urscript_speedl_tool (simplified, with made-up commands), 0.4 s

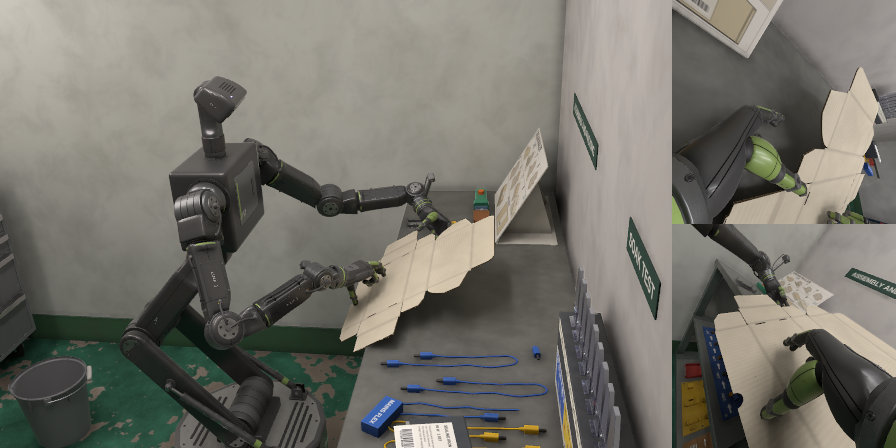R 21 992 1794, 38 86 33, 68 -51 53, 96, tips 16 -12 123, 24 106 124, 6 106 125, -10 40 66, -21 39 60. L 249 935 1990, -28 17 -94, -88 -44 18, 96, tips 15 12 123, 24 -106 124, 6 -106 125, -9 -40 67, -21 -39 60. Base. Camera 992, -3 40 92, 100 7 0

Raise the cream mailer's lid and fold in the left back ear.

right: speedl(in_tool([0.000, 0.000, 0.000, 0.00, 0.00, 0.00]), a=5)
right: rq_move(0)
right: set_thumb([0.000, 0.000, 0.000])
right: set_index([0.000, 0.000, 0.000])
right: set_middle([0.000, 0.000, 0.000])
right: set_ring([0.000, 0.000, 0.000])
right: set_little([0.000, 0.000, 0.000])
left: speedl(in_tool([0.033, 0.015, 0.087, 0.00, 0.00, 0.00]), a=5)
left: rq_move(0)
left: set_thumb([0.000, 0.000, 0.000])
left: set_index([0.000, 0.000, 0.000])
left: set_middle([0.000, 0.000, 0.000])
left: set_ring([0.000, 0.000, 0.000])
left: set_little([0.000, 0.000, 0.000])
set_base([0.000, 0.000, 0.000])
